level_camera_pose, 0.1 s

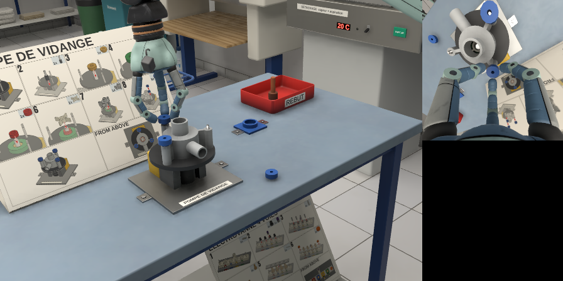R -116 378 905, 9 99 -13, -88 14 46, 30, tips 0 -23 147, 20 12 146, -20 11 147. Base. Camera 514, -2 44 90, 100 5 0
R471595476509599487412514546030t500500500i500500500m500500500 B500500500

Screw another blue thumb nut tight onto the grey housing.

R471595476509599487400509497030i499500500
